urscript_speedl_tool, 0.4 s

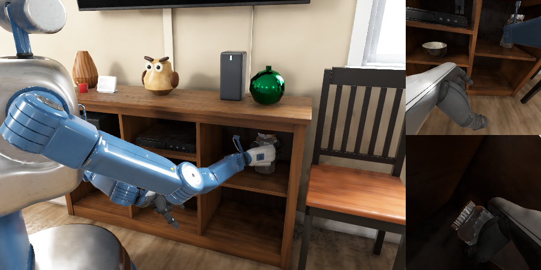R 333 563 1417, 31 3 95, 95 -7 -31, 63, tips 21 19 175, 29 109 177, 6 98 177, -18 101 172, -39 128 154. L -112 756 1065, 66 74 -8, -12 0 -99, 73, tips 21 -2 177, 21 -131 178, 9 -62 106, -14 -57 94, -30 -55 84. Camera 1130, 0 34 94, 100 1 0

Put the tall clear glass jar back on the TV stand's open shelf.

speedl(in_tool([-0.022, -0.003, 0.019, 0.01, -0.01, 0.00]), a=5) # right
rq_move(164) # right
set_thumb([-0.003, 0.001, 0.002]) # right
set_index([0.000, 0.000, 0.000]) # right
set_middle([0.000, 0.002, 0.002]) # right
set_ring([0.000, 0.000, 0.000]) # right
set_little([-0.001, 0.003, 0.000]) # right
speedl(in_tool([0.000, 0.000, 0.000, 0.00, 0.00, 0.00]), a=5) # left
rq_move(118) # left
set_thumb([0.000, 0.000, 0.000]) # left
set_index([0.000, 0.000, 0.000]) # left
set_middle([0.000, 0.000, 0.000]) # left
set_ring([0.000, 0.000, 0.000]) # left
set_little([0.000, 0.000, 0.000]) # left
